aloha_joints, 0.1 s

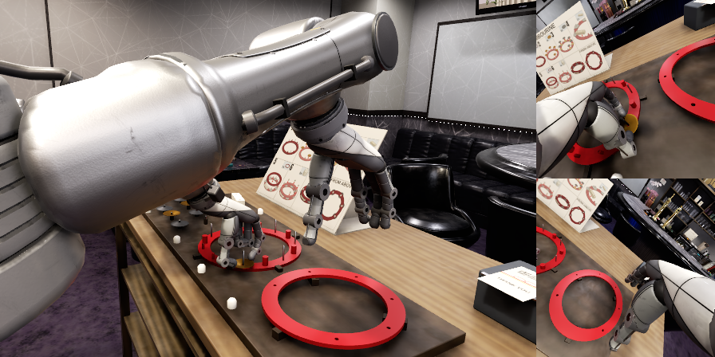R joints 60 89 -40 99 -91 69 -162, 602 -385 191, 0 0 -100, 98 17 0, 104, tips 9 -10 133, 25 112 135, 7 113 135, -11 113 131. L joints 88 18 -84 110 52 -99 132, 568 -136 31, 5 -13 -99, -94 -34 0, 18, tips 16 -26 123, 17 -74 124, 7 -48 73, -11 -44 65. Torso joints 585. Camera 283 -794 376, 44 87 -24, 89 -45 3
[1.540, 0.319, -1.465, 1.924, 0.899, -1.724, 2.305, 0.17, 0.016, -0.026, 0.123, 0.017, -0.074, 0.124, 0.007, -0.048, 0.073, -0.011, -0.044, 0.065, 1.039, 1.551, -0.696, 1.724, -1.591, 1.203, -2.833, 1.00, 0.009, -0.010, 0.133, 0.025, 0.112, 0.135, 0.007, 0.113, 0.135, -0.011, 0.113, 0.131, 0.585]

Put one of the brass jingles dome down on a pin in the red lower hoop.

[1.540, 0.320, -1.465, 1.925, 0.899, -1.724, 2.305, 0.03, 0.016, -0.028, 0.122, 0.017, -0.072, 0.123, 0.007, -0.048, 0.075, -0.011, -0.044, 0.067, 1.039, 1.551, -0.696, 1.724, -1.591, 1.203, -2.833, 1.00, 0.009, -0.010, 0.133, 0.025, 0.112, 0.135, 0.007, 0.113, 0.135, -0.011, 0.113, 0.131, 0.585]
